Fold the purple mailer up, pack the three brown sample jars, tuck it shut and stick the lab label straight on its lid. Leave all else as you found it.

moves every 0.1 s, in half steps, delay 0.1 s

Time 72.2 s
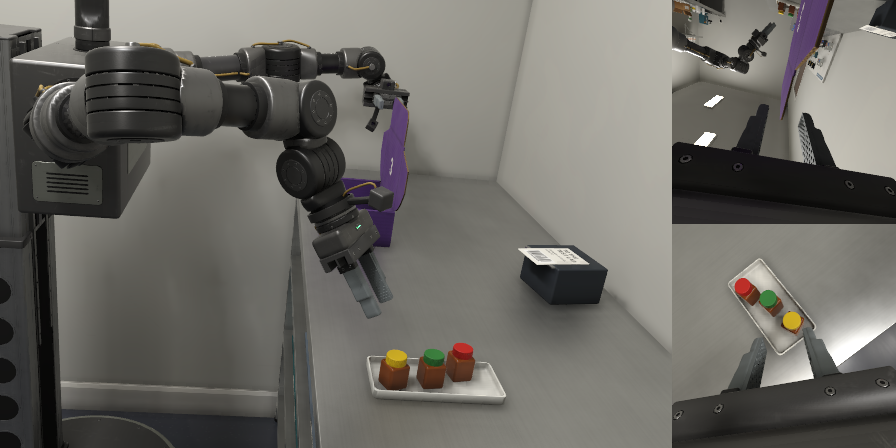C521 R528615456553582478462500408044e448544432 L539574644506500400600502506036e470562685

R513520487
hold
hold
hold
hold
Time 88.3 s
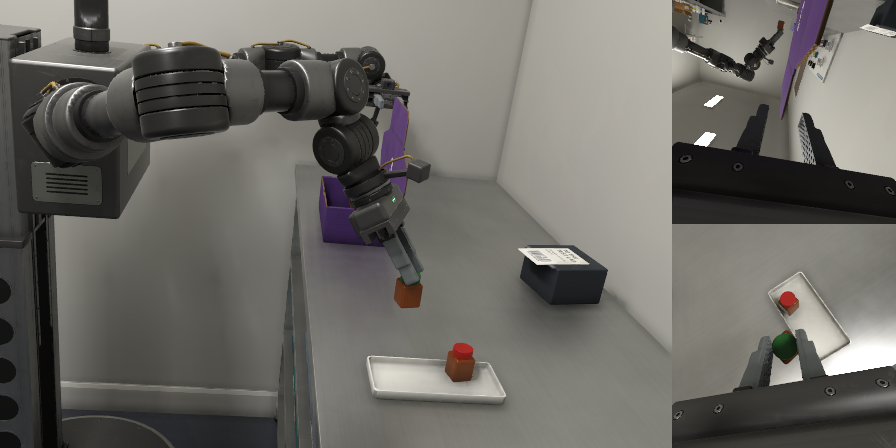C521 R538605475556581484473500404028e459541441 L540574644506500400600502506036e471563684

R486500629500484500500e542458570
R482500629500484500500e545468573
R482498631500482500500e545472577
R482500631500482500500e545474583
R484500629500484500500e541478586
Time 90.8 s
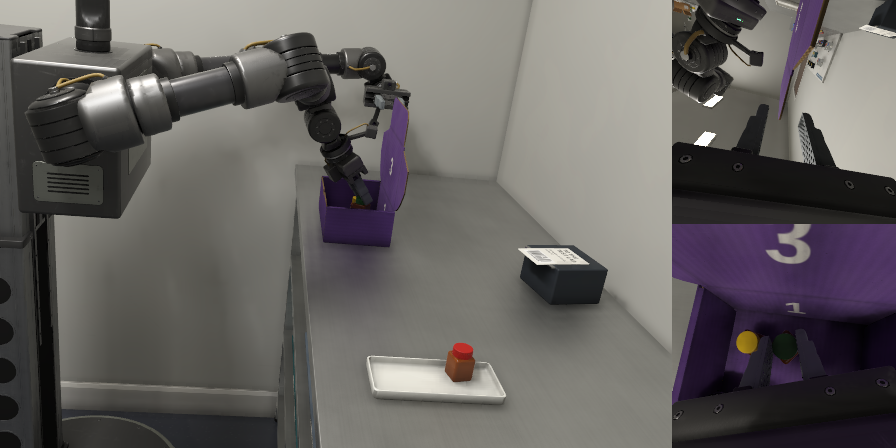C521 R529625614553582523540500408028e485544542 L540574644506500400600502506036e471562684

R498512500500500500515
hold
R500500498
hold
hold
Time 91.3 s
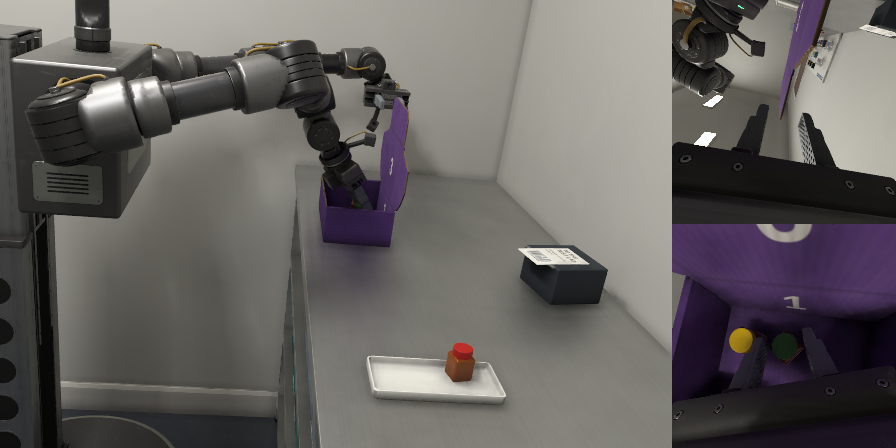C521 R529628614553582523540500408043e486547542 L540574644506500400600502506036e471562684

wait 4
R500498498
hold
hold
hold
R498450498
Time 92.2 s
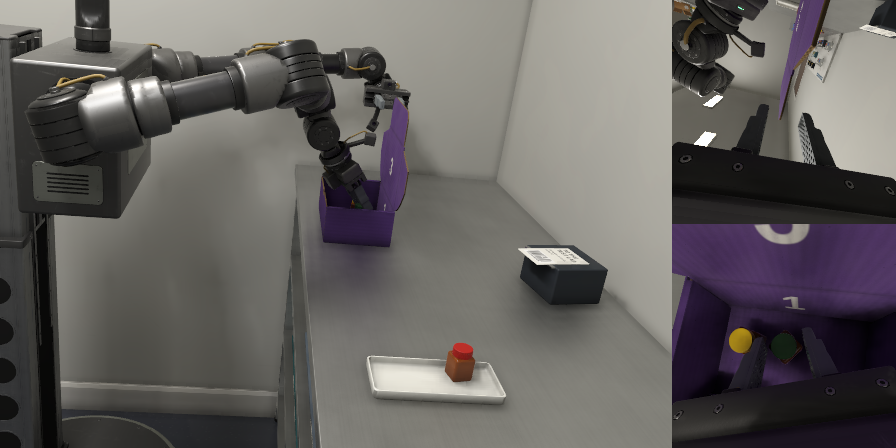C521 R529628614553582523540500408043e486547542 L540574644506500400600502506036e471562684

R500406492
R500390466500506500500
R500418430500510502500
R504452398500516500500
R507482377500518500500
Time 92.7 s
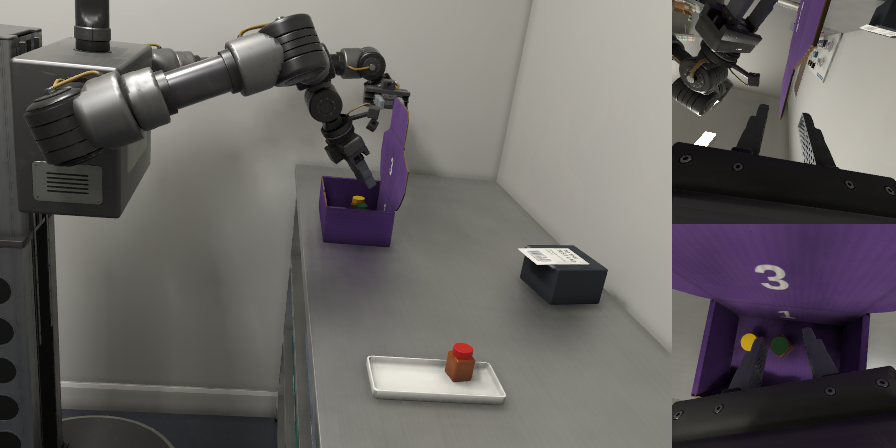C521 R528609606554582521536500407043e484534531 L540574644506500400600502506036e471562684

R506498369500520500500e510482403
R504498370500520502500e504482402
R502498368498520500500e500484402
R502498370498518500500e498490402
R504500370498518500500e494492402
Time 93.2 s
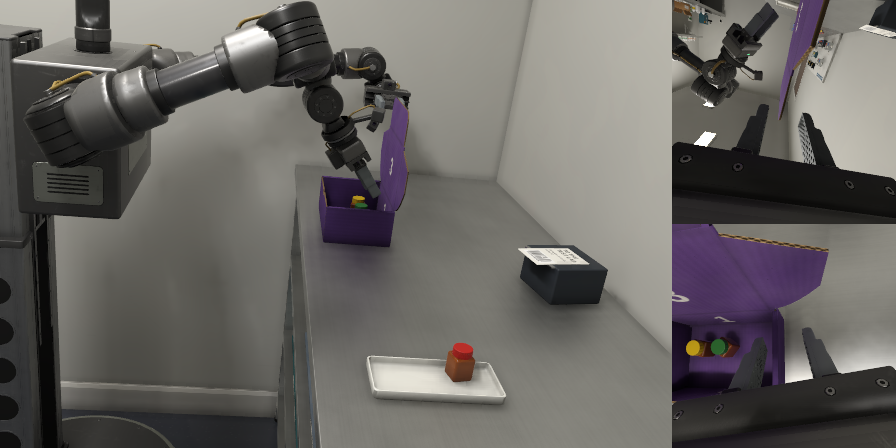C521 R529608577556582513522500402043e486530512 L540574644506500400600502506036e471563684

R508498367500520502500e482482405
R512500369500520502500e474478409
R514500373500518500503e472486410
R518502373500518500500
R524502372500518500500
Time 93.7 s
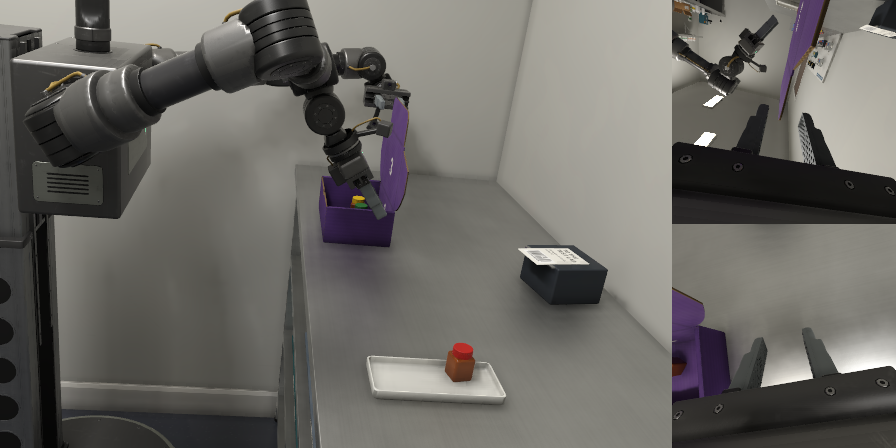C521 R531608545557582504507500400043e481527488 L540574644506500400600502506036e471563684

R530504372498516500500
R532504374498516500500
R533504376500516500500e467520418
R532502374500516500500e465520422
R533502376500516500500e466522428
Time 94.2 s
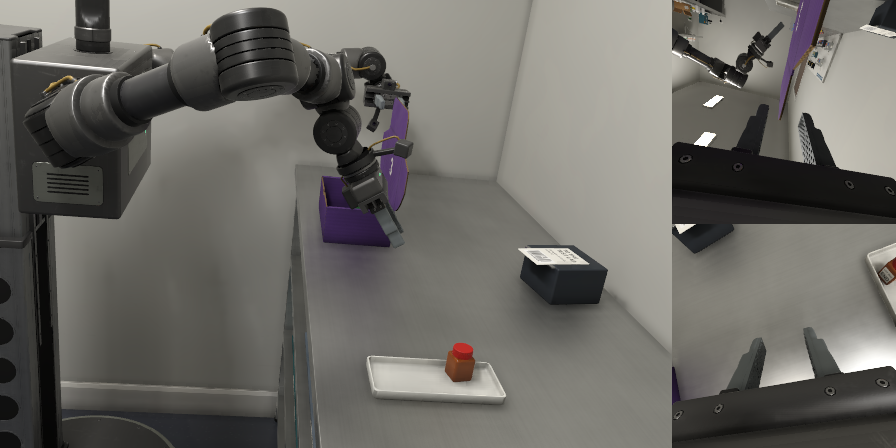C521 R539609511557582495491501400046e472533462 L540574644506500400600502506036e471563684

R532502374500516500500e466524434
R532504374500516500500
R535502376500514500500
R534506374498516500500
R535512382498514498500
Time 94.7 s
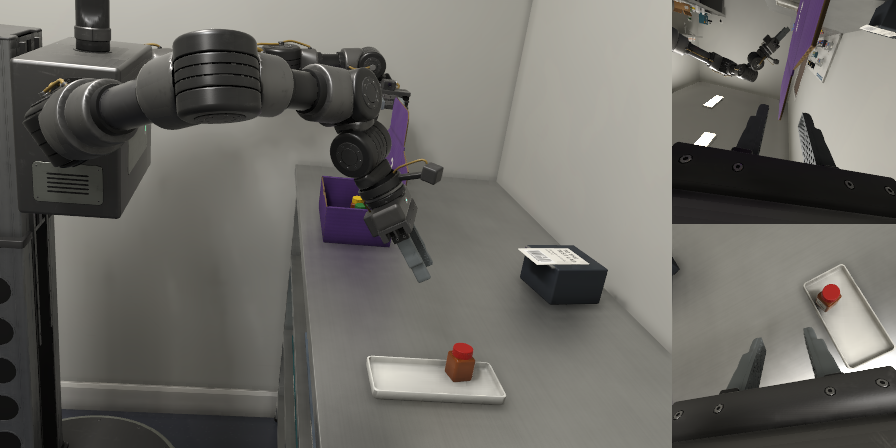C521 R546609483556582489480501402046e466538449 L540574644506500400600502506036e471562684

R540532405500512498500e497544476
R542550435500508498500e511546491
R530542468e514534499
R513518491
hold
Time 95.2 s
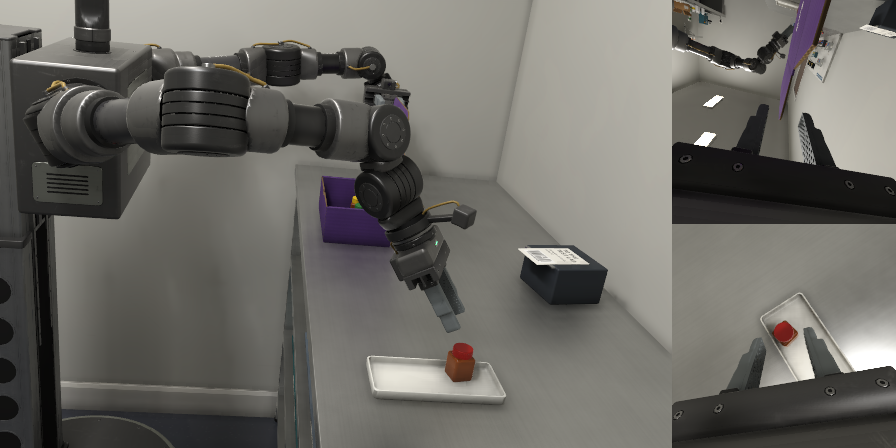C521 R555617462555582484471500404046e465547444 L540574644506501400600502506036e471562684

R496498502500500500500
hold
hold
R508514500
R512526497
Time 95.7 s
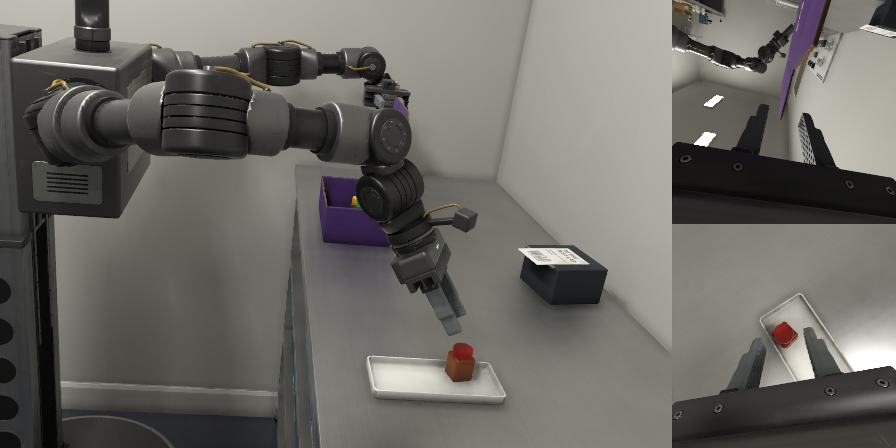C521 R555618462555582484471500404046e465548444 L540574644506500400600502506036e471562684

R516534495
R516534495
R518534495
R516532497
R510520497
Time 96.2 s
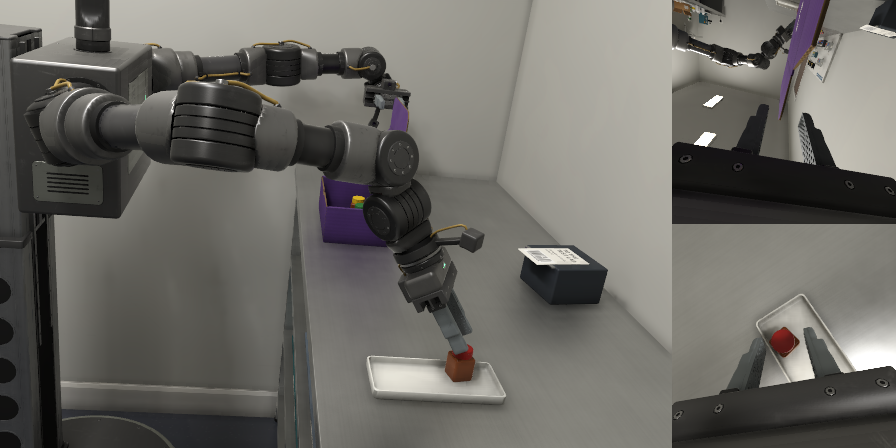C521 R559626461555582484471500404046e469553446 L540574644506500400600502506036e471562684

hold
hold
R498498500500500500478
hold
R500500500
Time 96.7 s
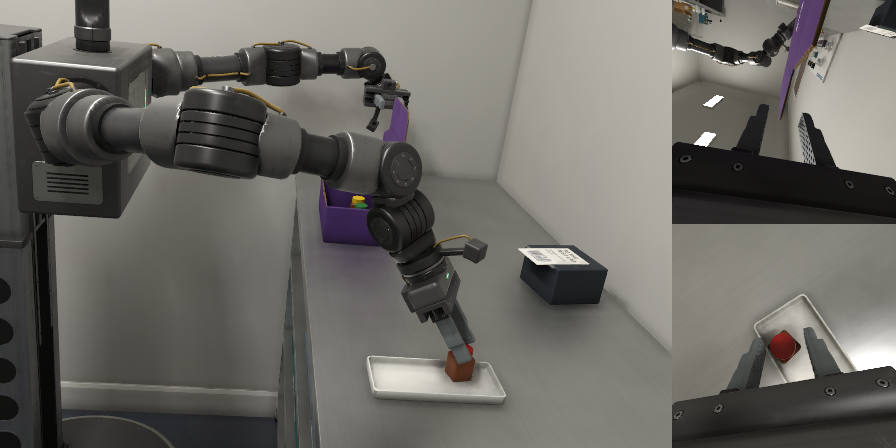C521 R560628461555582484471500404046e469553446 L540574644506500400600502506036e471562684

hold
hold
hold
R498496500500500500495
R496470500
R492442502
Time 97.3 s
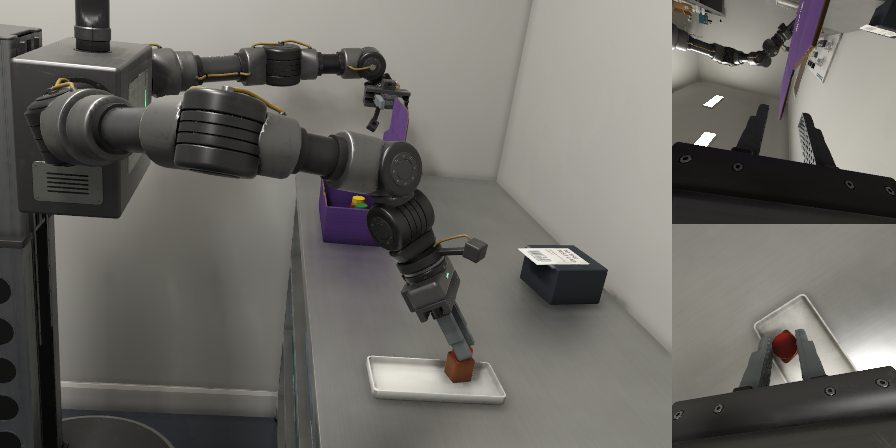C521 R560627461555582484471500404028e469553446 L540574644506500400600502506036e471562684

R488422505
R482424505
R488450503e488470501
hold
R500500500
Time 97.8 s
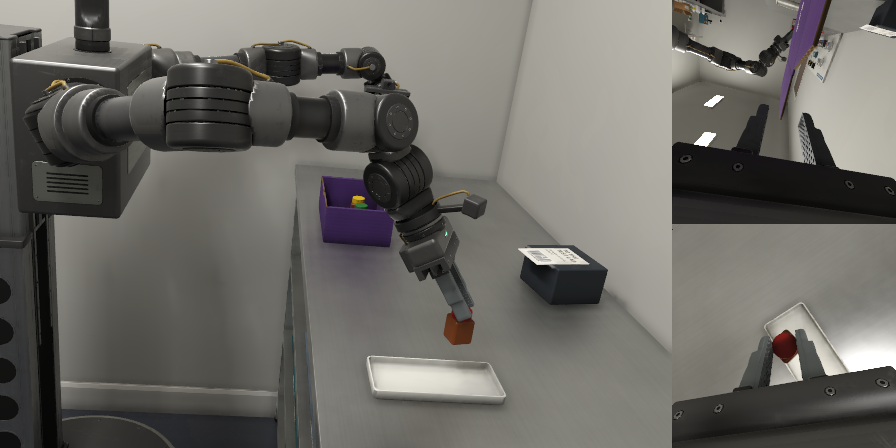C521 R557612462555582484471500404028e466546445 L540574644506500400600502506036e471563684

hold
hold
R472470528500498500500
R448446559500494500500
R442450596500490498500
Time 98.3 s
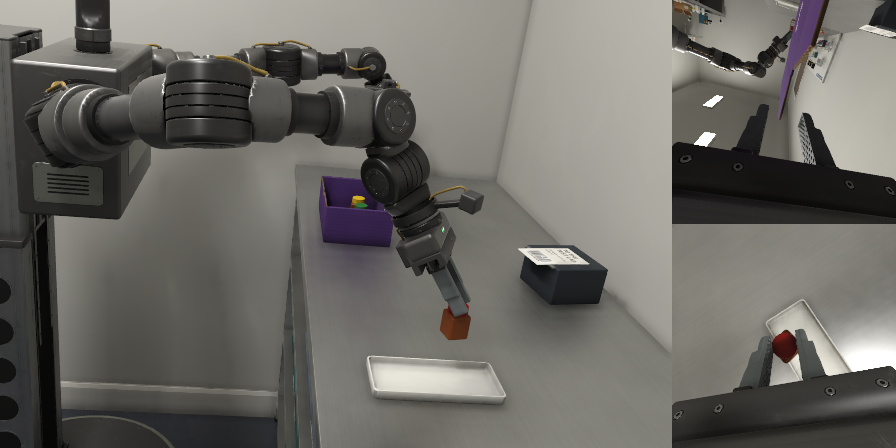C521 R554609465555582484472500404028e465544446 L541574644506501400600502506036e471563684

R451478617500486500500
R462496633500484502500e527472544
R466502634500484502500e533470556
R466502634500484502500e536470562
R462500635500482500500e536474566
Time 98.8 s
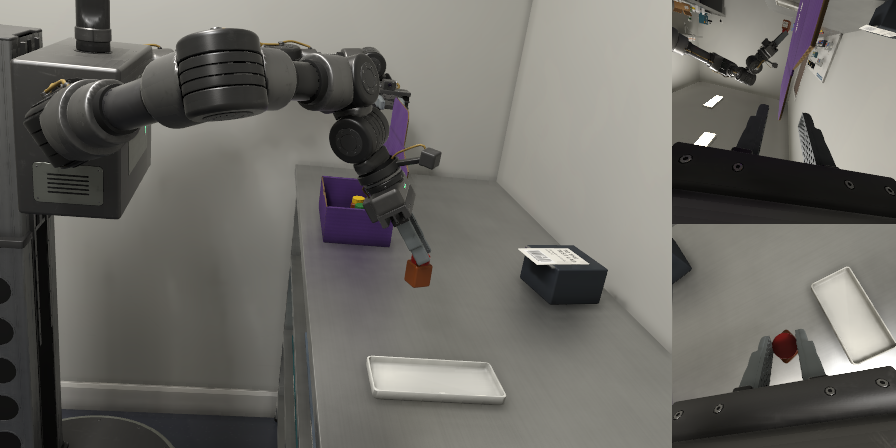C521 R544605494557582490484500401028e468537452 L540574644506500400600502506036e471563684

R462500633500482500500e537474574
R462500633500482500500e535476580
R464500632500484502500e535478588
R466500634500484502500e530474596
R470500636502484500500e521462607
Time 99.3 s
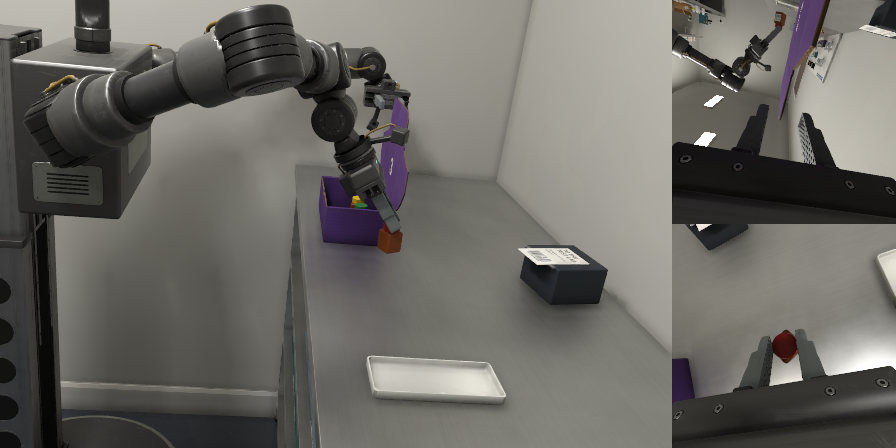C521 R534605530557582499499500400028e478529476 L540574644506500400600502506036e471563684

R474498636502482500500e515464609
R478498636500482500500
R484498635500482500500
R492500635500484500500
R496500636502484500500
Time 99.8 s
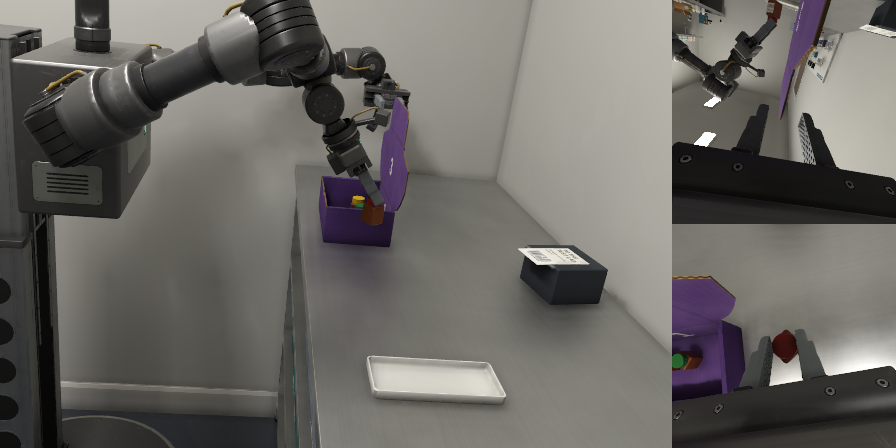C521 R530605560557582507512500401028e482525498 L540574644506500400600502506036e471563684

R496500636502482500500e503508608
R496502636502482498500e498512606
R496516630500484498500e502530602
R497536618500486500500e506548594
R501576578500490500500e512560567
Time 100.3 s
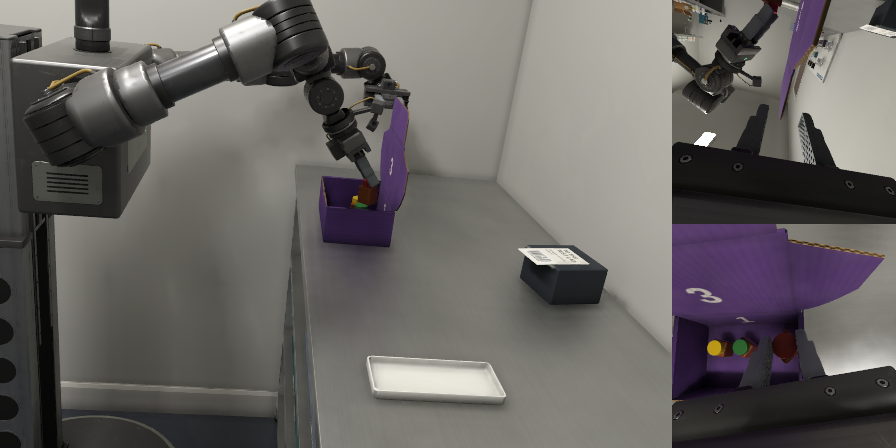C521 R529607593555582514526500403028e483528524 L540574644506500400600502506036e471562684

R502606538
R500602508
R500574498
R500538496
R498514498500498500515
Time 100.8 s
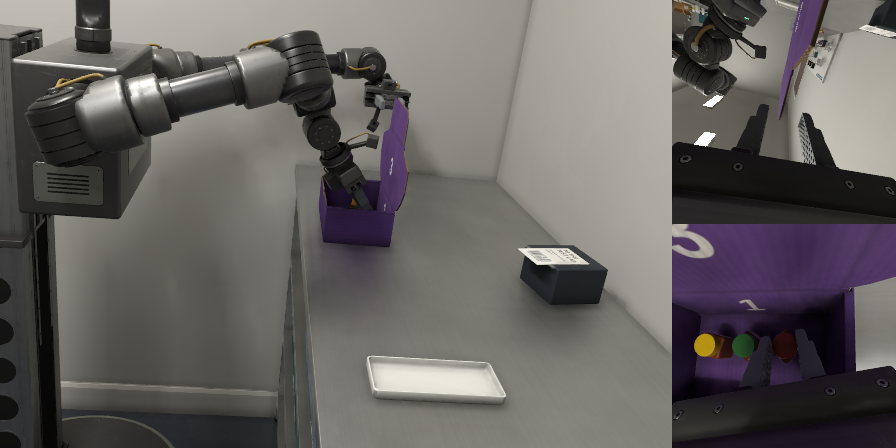C521 R530627601555582516529500404028e487543535 L540574644506500400600502506036e471563684

hold
hold
hold
hold
hold
